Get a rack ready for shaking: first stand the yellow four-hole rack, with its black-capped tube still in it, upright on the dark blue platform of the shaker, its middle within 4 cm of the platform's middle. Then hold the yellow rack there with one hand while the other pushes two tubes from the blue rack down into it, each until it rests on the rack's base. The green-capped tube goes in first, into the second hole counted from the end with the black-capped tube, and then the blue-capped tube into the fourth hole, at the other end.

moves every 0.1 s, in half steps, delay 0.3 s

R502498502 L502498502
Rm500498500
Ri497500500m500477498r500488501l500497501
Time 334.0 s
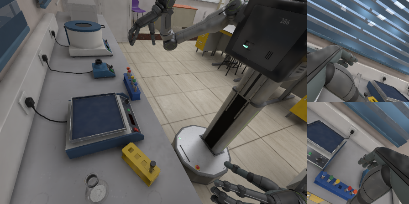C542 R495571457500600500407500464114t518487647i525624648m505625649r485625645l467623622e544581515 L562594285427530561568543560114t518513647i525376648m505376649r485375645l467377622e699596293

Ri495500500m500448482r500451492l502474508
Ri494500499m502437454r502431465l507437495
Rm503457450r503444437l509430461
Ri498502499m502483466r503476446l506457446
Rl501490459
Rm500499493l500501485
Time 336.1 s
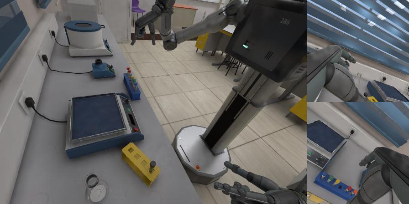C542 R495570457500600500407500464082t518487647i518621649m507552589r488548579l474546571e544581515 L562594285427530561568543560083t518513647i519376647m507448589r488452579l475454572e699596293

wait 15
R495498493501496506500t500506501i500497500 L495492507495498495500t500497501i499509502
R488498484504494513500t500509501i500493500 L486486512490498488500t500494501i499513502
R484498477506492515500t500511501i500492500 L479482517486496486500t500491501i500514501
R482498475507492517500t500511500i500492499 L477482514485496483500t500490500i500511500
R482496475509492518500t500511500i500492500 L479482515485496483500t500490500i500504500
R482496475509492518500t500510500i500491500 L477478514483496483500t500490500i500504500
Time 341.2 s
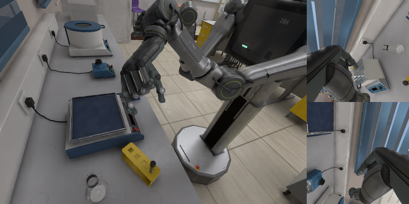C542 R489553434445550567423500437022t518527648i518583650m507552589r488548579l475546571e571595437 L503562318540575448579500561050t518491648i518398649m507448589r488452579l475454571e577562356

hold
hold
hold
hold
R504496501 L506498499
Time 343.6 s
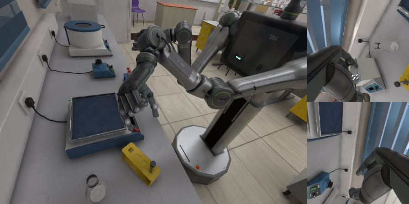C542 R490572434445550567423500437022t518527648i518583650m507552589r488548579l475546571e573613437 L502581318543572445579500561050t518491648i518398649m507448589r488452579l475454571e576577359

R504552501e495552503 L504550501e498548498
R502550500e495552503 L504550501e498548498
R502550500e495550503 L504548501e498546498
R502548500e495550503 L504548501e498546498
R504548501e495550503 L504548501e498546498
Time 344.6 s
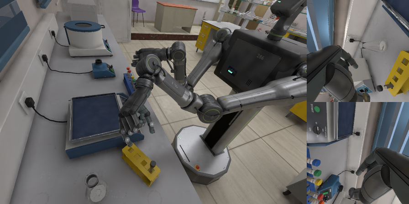C542 R490594434445550567423500437022t518527648i518583650m507552589r488548579l475546571e573636437 L502603318543572445579500561050t518491648i518398649m507448589r488452579l475454571e576600358

R502546500e495548503 L504546501e496544497
R502540500e491544503 L502540500e496540497
R502530500e488536502 L502530500e494532497
R504518501e488524502 L502516500e494518497
hold
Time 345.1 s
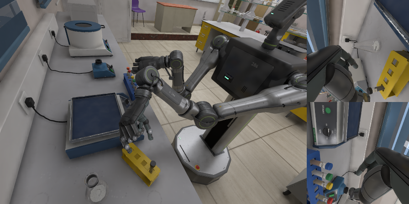C542 R490605434445550567423500437022t518527648i518583650m507552589r488548579l475546571e572647437 L502614318543572445579500561050t518491648i518398649m507448589r488452579l475454571e576611358

hold
hold
hold
hold
L509520493500494500500
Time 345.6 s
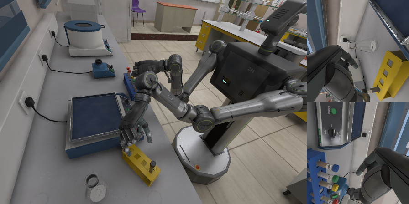C542 R490609434445550567423500437022t518527648i518583650m507552589r488548579l475546571e571652437 L502618318543572445579500561050t518491648i518398649m507448589r488452579l475454571e575615358

L516540487500488500500
L524564476500480500500
L527574472500478500500
L527578474500480500500
R502498500 L524576480500484502500
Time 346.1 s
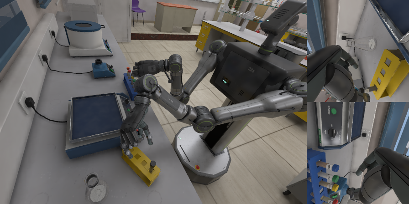C542 R490609435445550567423500437022t518527648i518583650m507552589r488548579l475546571e571652437 L503622317545572447576500565050t518491648i518398649m507448589r488452579l475454571e576617358

L519568485
L516564488
L512556492500498500500
L509548493
L507530497
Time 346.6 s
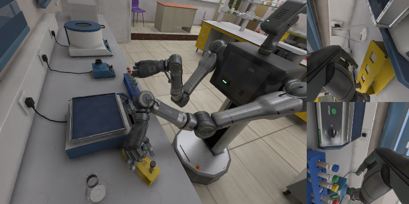C542 R490609434445550567423500437022t518527648i518583650m507552589r488548579l475546571e571652437 L508639312551572453568500573050t518491648i518398649m507448589r488452579l475454571e579624356

hold
hold
hold
hold
Lt500499500i500501500
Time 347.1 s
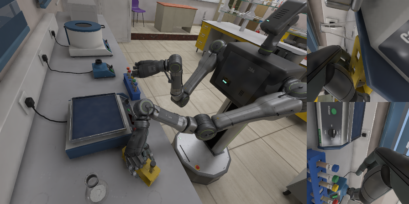C542 R490609434445550567423500437022t518527648i518583650m507552589r488548579l475546571e571652437 L509647311551572453567500574050t518491648i518398649m507448589r488452579l475454571e582629356

Lt500496500i500505500
Lt500492500i500508500
R502498500 Lt500490500i500510500
Lt500489500i500510500
Lt500490500i500510500
Lt500490500i500511500
Lt500490500i500511500
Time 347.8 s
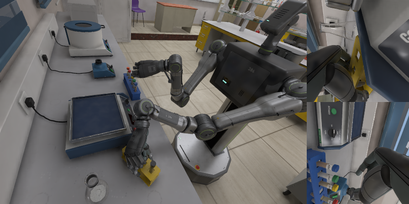C542 R490609434445550567423500437022t518527648i518583650m507552589r488548579l475546571e571652437 L509647311551572453567500574036t518482648i518407649m507448589r488452579l475454571e582629356

Lt500491500i500506500
Lt500500499i500502499
Lt501495498i501507498m500500498r500500498l500500499
Lt501490497i501512497m500500496r500500496l500500497
Lt500487497i501513497l501500497
Li501510498m500500496r500500496l501499497
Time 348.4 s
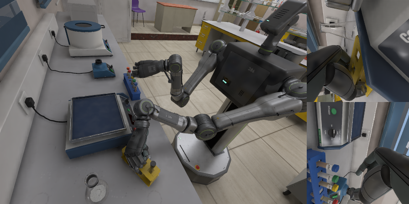C542 R490609434445550567423500437022t518527648i518583650m507552589r488548579l475546571e571652437 L509647311551572453567500574020t518471649i518419650m507448589r488452579l475454571e582629356

Lt500490498m500500496r500500497l501499497
Lm500500496r500500497l500499497
Lm500500496r500500497l500500497
Lm500500496r500499497l500500497
Lr500499497l500499497
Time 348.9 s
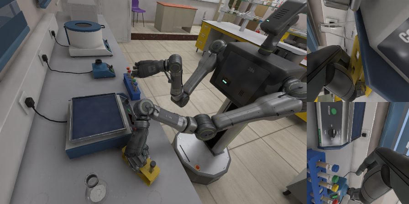C542 R490609434445550567423500437022t518527648i518583650m507552589r488548579l475546571e571652437 L509647311551572453567500574015t518468647i519424648m507448583r489452574l475453566e582629356

Lm500500497r499499497
hold
L502494500m500499497r499499498l500499499
hold
hold
